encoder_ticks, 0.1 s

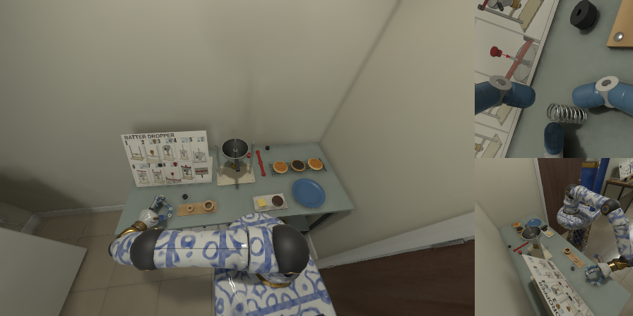R joints -79 84 -10 57 -56 78 -41, 419 430 28, 80 -47 -37, -31 19 -93, 36, tips 0 -26 132, 23 13 132, -22 13 133. Torso joints 587. Base. Camera 14 136 805, 61 -13 -78, -21 -98 0
1149,3005,1933,2699,1416,2930,1586,36,0,-26,132,23,13,132,-22,13,133,587,0,0,2048

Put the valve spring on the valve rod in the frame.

1184,2930,1969,2776,1434,2848,1574,36,0,-26,132,22,13,133,-23,13,132,587,0,0,2048
